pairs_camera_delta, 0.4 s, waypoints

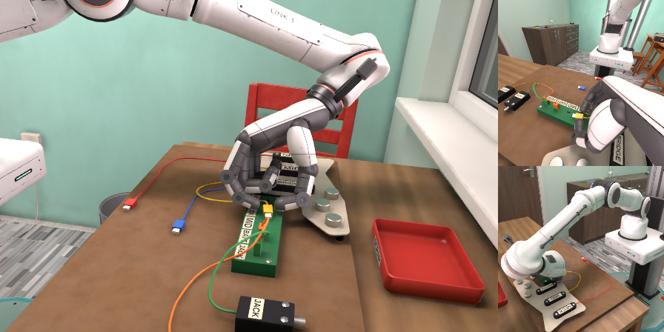R 27 71 616, -8 99 -15, -100 -8 1, 8, tips 24 46 154, 25 88 157, 9 62 104, -14 56 93, -30 56 84. Base. Camera 1106, 6 -92 -40

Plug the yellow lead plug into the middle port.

position x=-1 y=-2 z=-1 grip=+1 thumb thumb_x=+0 thumb_y=+0 thumb_z=+0 index index_x=+0 index_y=+0 index_z=+0 middle middle_x=+0 middle_y=-1 middle_z=+1 ring ring_x=+0 ring_y=+0 ring_z=+1 little little_x=+0 little_y=+0 little_z=+0 | base forward=+0 left=+0 turn_left=+0.0
